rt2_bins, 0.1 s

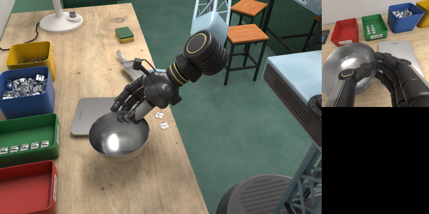R 132 659 109, 10 75 -66, 97 -22 -10, 0, tips 0 -10 174, 30 4 175, 0 11 178, -30 6 176. Camera -436 686 653, 72 -16 -68, -22 -98 0

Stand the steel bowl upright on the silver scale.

0 146 131 128 128 128 122 255 128 128 128 128 128 128 128 128 128 128 128 128
